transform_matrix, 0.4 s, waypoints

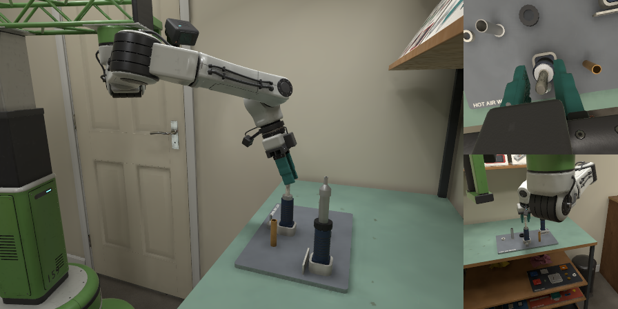R 836 -178 171, 35 -12 -93, -33 -94 0, 29. Base. Camera 733 -966 415, -7 97 -22, 100 7 -1
matrix: 0.876 -0.328 0.354 0.836 -0.304 -0.945 -0.124 -0.178 0.375 0.001 -0.927 0.171; gripper: 0.029
base: 0.000 0.000 0.000

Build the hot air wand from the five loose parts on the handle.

matrix: 0.853 -0.405 0.328 0.826 -0.379 -0.914 -0.143 -0.188 0.358 -0.002 -0.934 0.234; gripper: 0.040
